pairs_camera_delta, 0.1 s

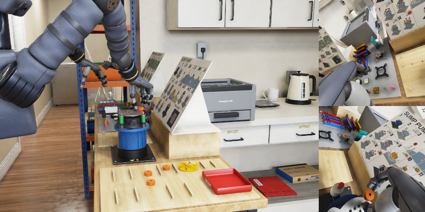R -78 0 1263, 3 97 23, 62 -20 76, 31, tips 15 24 125, 24 70 126, 6 69 125, -10 41 66, -21 39 60. L -318 -99 1526, 1 98 20, -85 12 -52, 96, tips 15 12 123, 21 -106 124, 4 -106 125, -13 -107 122, -28 -104 102. Base. Camera 446, -1 -98 -20

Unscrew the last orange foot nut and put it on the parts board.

R: position x=+0 y=+0 z=+1 rotation rx=+0.3 ry=+24.0 rz=+4.9 grip=-1 thumb thumb_x=+0 thumb_y=+0 thumb_z=+0 index index_x=+0 index_y=+1 index_z=+0 middle middle_x=+0 middle_y=+0 middle_z=+0 ring ring_x=+0 ring_y=+0 ring_z=-1 little little_x=+0 little_y=+0 little_z=+0 | L: position x=+0 y=+0 z=+0 | base forward=+0 left=+0 turn_left=+0.0
